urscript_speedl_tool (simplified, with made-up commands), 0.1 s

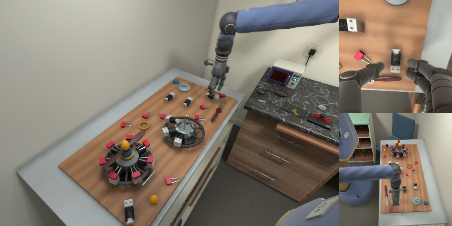R 276 596 879, 1 100 -1, 57 0 82, 52, tips 0 -38 176, 15 36 178, -15 36 178. Base. Camera 672, 3 66 75, 100 -4 0

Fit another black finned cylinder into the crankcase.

speedl(in_tool([0.000, 0.000, 0.030, 0.00, 0.00, 0.00]), a=5)
rq_move(184)
set_thumb([0.000, 0.000, 0.000])
set_index([0.000, -0.014, 0.000])
set_middle([0.000, 0.000, 0.000])
set_base([0.000, 0.000, 0.00])
